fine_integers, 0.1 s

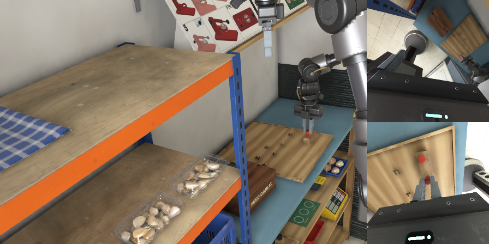R 431 -543 921, 0 0 -100, -99 12 0, 13. L 427 -43 1463, 0 0 -100, 34 -94 0, 110. Base. Camera 53 1015 1811, 49 -75 -45, -86 -49 -12
43139,-54296,92062,20786,-23541,-31,1350,42653,-4317,146298,-30942,-5436,1,11000,0,0,0

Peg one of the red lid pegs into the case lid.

43370,-53368,95905,20781,-23539,-36,0,42596,-4279,146319,-30947,-5436,-8,11000,1,1,0
